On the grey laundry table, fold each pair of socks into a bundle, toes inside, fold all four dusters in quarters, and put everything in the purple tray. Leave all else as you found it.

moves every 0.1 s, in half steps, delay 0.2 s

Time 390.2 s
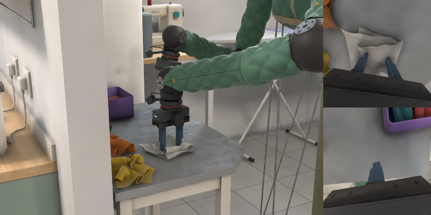C517 R500618669479597487448500585000e590605766 L507640587499600501581500558050e588543498

hold
L506502494498488498500
L508502488500478498500
L513502484500474500500
L513502482500474500500
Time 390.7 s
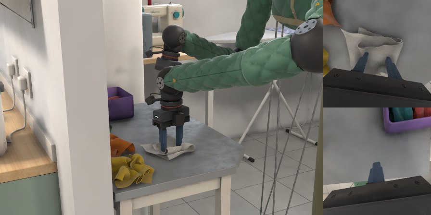C517 R500618669479597487448500585000e590605766 L508640586500600500578500563050e589544498

L515502482500474498500
L515502480500474498500
L515502480500474500500
L515502480500474500500
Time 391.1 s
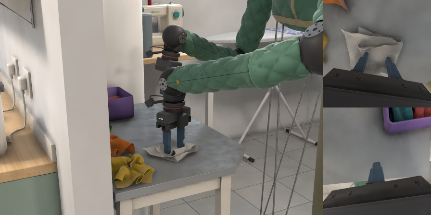C517 R500618669479597487448500585000e590605766 L510640582500600500564500577050e593545497

L517502479500474498500
L517502477500474498500
L517502477500474500500
L517502477500474500500
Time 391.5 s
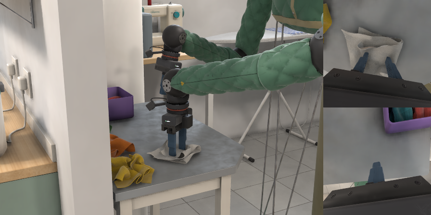C517 R500618669479597487448500585000e590605766 L512640578500600500549500587050e598545494

L515502478500474498500
L515502478500474498500e512498492
L515502480500474500500
L515502480500474500500
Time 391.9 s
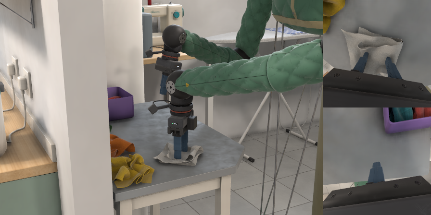C517 R500618669479597487448500585000e590605766 L515640573500600500531500595050e603546492

L517502481500472498500
L517502479500472498500
L517502479500474500500
L517502479500474500500
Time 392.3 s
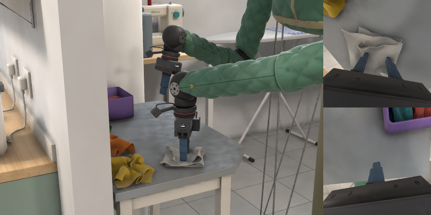C517 R500618669479597487448500585000e590605766 L517640570500600500515500599050e607545490

L517502479500472500500
L515502478500472500500
L517502481500474500500
L517502481502474498500
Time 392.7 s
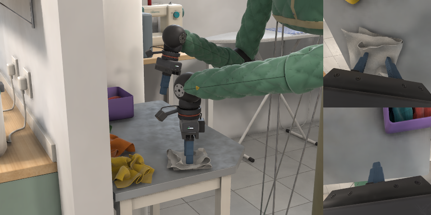C517 R500618669479597487448500585000e590605766 L520640564499600500493500600050e612545488

L515502480502474498500
L515502480500472500500
L515502480500472500500e512496494
L513502480500476500500
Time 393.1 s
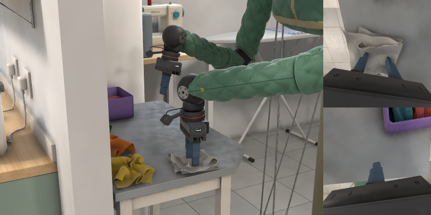C517 R500618668479597487448500585000e590605766 L523640560500600500474500597050e617545487

L511502482500484500500
L513502482500492500500
L513502480500496500500
L513502480500496500500
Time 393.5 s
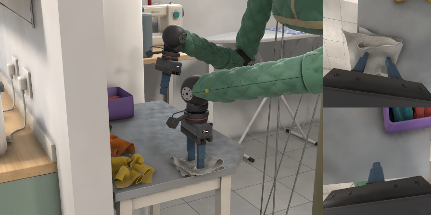C517 R500618668479597487448500585000e590605766 L525640556500600500460500592050e620543485

L513502482500496500500
L513502482
L513502482500496500500
L511502484
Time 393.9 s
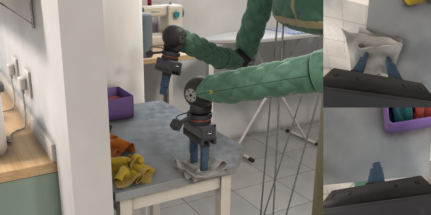C517 R500618668479597487448500585000e590605766 L527640552500600500458500591050e624542484

L508502490
L506502492500498500500
hold
L504502498500498498500
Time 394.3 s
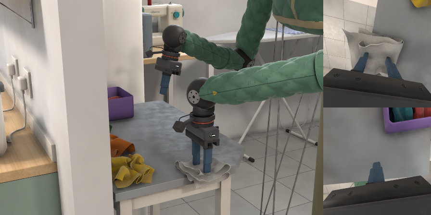C517 R500618668479597487448500585000e590605766 L529640549499600500457500590050e626541482

hold
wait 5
L504500498
L504500496
L504500494
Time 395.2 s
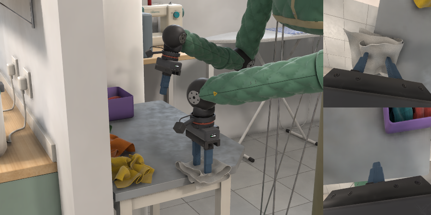C517 R500618668479597487448500585000e590605766 L529640549500600501456500590050e627540482

L506498492500500500500
L506488492504500504500
L504474494510500506503
L504456494514500506500
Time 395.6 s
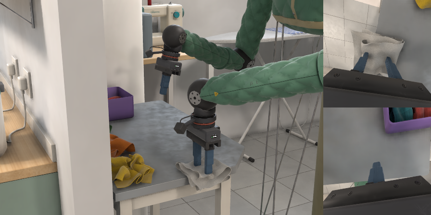C517 R500618668479597487448500585000e590605766 L530640547500600501456499590050e628540482

L506444494514500506505
L506448494514500506500
L506460492514500506504
L506476490520500509500
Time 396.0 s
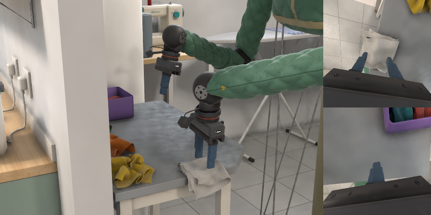C517 R500618668479597487448500585000e590605766 L530634546496600508456491589055e634534478

L508486486526500513505
L511492480528500513500
L513492478528500513505
L513492476528500515500e536476491
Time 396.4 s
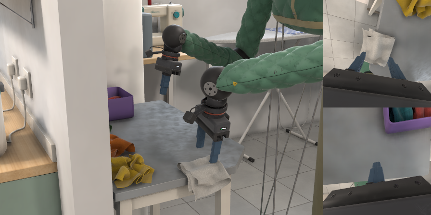C517 R500618668479597487448500585000e590605766 L532627543489597524457474587064e642528475

L515494474528500515504e534474491
L515494476526500513500
L513494476526500513505
L511496476528500513500
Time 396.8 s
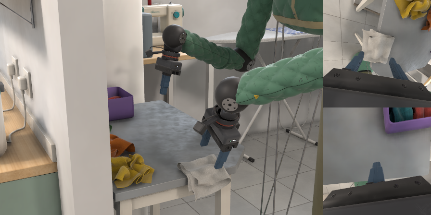C517 R500618668479597487448500585000e590605766 L534626538479588543461453579073e651522473

L509498480528500513504
L508500486526500513500
L508504488524498513505
L506508488522498513500
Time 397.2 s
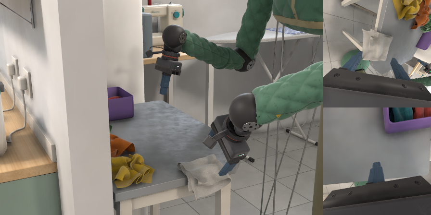C517 R500618668479597487448500585000e590605766 L536626532472576559467435568082e658521473

L506512488524500513504
L506516490524500513500
L506520492524500511504
L506518492524500511500
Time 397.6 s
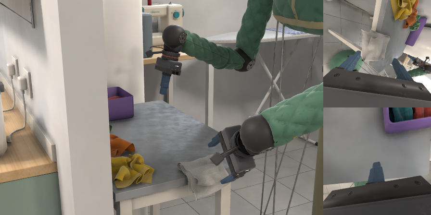C517 R500618668479597487448500585000e590605766 L538628529465561571473421555091e662525474

L504516494524500513505
L504514494522500513500
L504510498522500511500e505562530
L504504500514500506500e505548524
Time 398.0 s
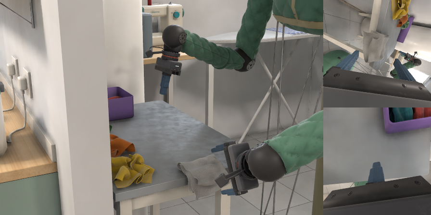C517 R500618668479597487448500585000e590605766 L539632527460544580480410540100e664534478

L502500502
hold
hold
hold
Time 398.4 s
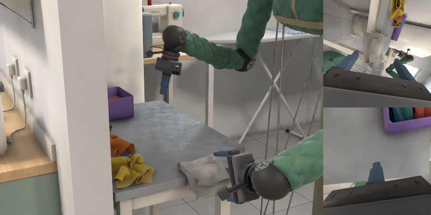C517 R500618668479597487448500585000e590605766 L539634526458534584485406530100e665542482

hold
hold
L502496504
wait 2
L500498502
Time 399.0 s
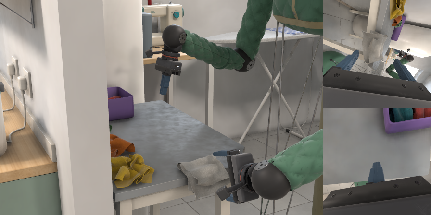C517 R500618668479597487448500585000e590605766 L539634526458534584485406530100e665542482

hold
L500502506504500502503
L498512512510500504500e497550528
L495524518516500507505e500578546
L495530522518500509500e498588554
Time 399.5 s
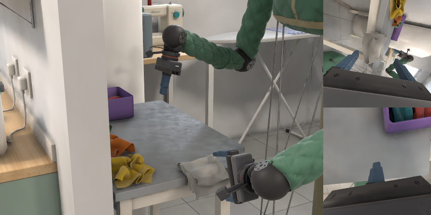C517 R500618668479597487448500585000e590605766 L539634526458534584485406530100e665543483

L493528524516500509503e494584556
L491522526516500509500e494580560
L491512526514500508500e494568554
L489504530510500506500e494558548
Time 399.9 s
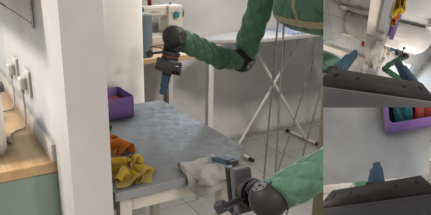C517 R500618668479597487448500585000e590605766 L537640530457522588490402519108e666559493

L487498534508500502500e495546540
L483494535506500502500
L483496537506500504500
L485496537506500504500
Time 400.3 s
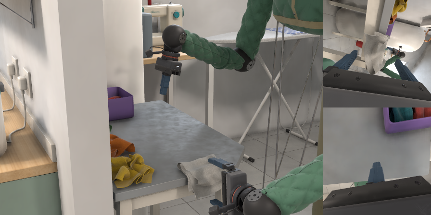C517 R500618668479597487448500585000e590605766 L534643536456511589495401510108e666571503

L487496534506500502500
L489496526506500502500
L493498518504498502500e491524524
L498496510502498502500
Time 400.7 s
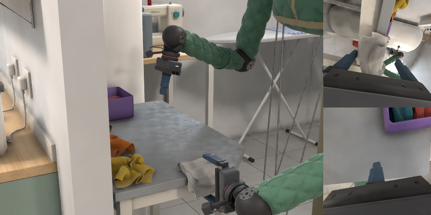C517 R500618668479597487448500585000e590605766 L531642543456506590497400505108e664576507

hold
hold
hold
L500492502500500500495
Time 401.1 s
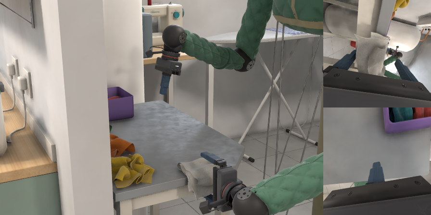C517 R500618668479597487448500585000e590605766 L530642546455503589499400503108e664579510

L500488502
L502484502
L502484502500500500495
L504486498
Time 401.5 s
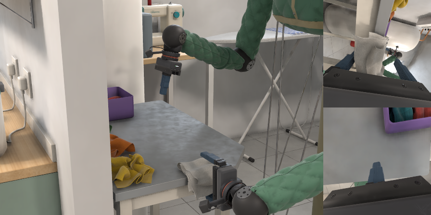C517 R500618668479597487448500585000e590605766 L530641546455503589498400503103e664578510

L504486494500500500495
L506488492
L504488492500500500495
L504488496
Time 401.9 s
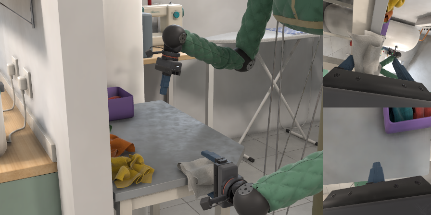C517 R500618668479597487448500585000e590605766 L530639545455503589498400503093e665577508

L502486500500500502495
L502486502
L502486502500500500495
L502488502
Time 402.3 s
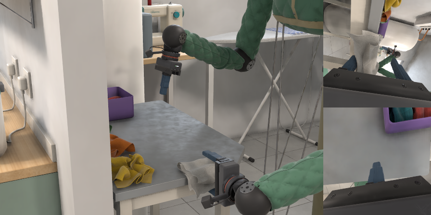C517 R500618668479597487448500585000e590605766 L531637544455503589499400503083e666576508

L502488502500500500495
L502490502
L500490502500500500495
hold
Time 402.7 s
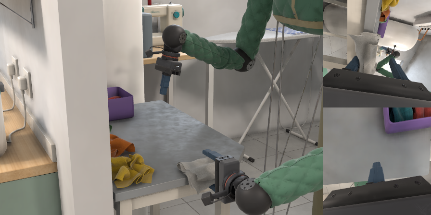C517 R500618668479597487448500585000e590605766 L531635543455503589499400503073e667575507

L502496504500502500495
hold
L502496502500500500495
hold
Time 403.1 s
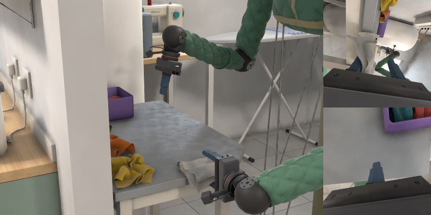C517 R500618668479597487448500585000e590605766 L531634544456503590498400503063e667575506

L502496502500500500495
hold
L500498502498500500495
hold
